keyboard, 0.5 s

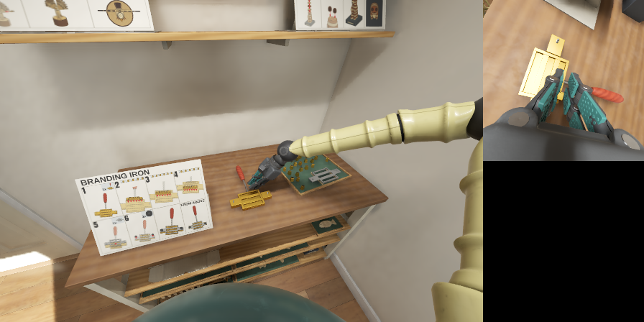R 61 577 521, -55 83 -2, -29 -17 94, 12. Base. Camera 663, 0 64 77, 100 0 0

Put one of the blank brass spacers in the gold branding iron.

> f3 s1 x12
